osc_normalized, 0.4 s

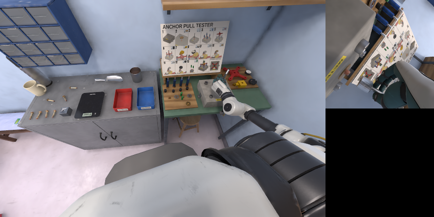R 442 -535 982, 64 -76 -5, 76 65 -2, 5, tips 14 34 124, 23 55 125, 5 55 124, -10 43 56, -22 42 51. Base. Camera 58 -27 1505, 49 -15 -86, -30 -95 0

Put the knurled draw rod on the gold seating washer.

[0.000, -0.006, -0.119, 0.001, 0.016, 0.173, 1.00, 0.000, 0.000, 0.000, 0.000, 0.000, 0.000, 0.000, 0.000, 0.000, 0.000, 0.000, 0.000, 0.000, 0.000, 0.000, 0.000, 0.000, 0.000]
